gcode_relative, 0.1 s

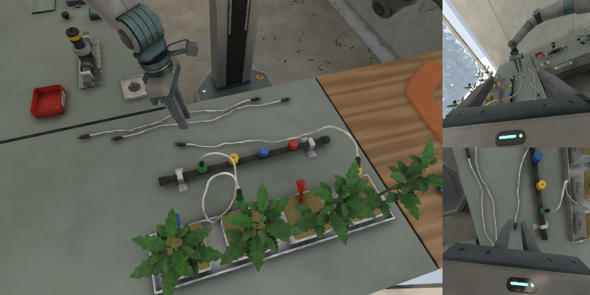R 628 -444 114, 20 17 -97, 91 -39 12, 27. L 563 40 355, 6 -98 -19, -95 0 -31, 128. Camera 1051 -488 676, -47 17 -87, 33 94 1

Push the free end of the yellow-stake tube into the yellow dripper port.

T1 G91 G1 X1.2 Y-3.5 Z-6.8 A-3.5 B2.6 C0.4 S27.1
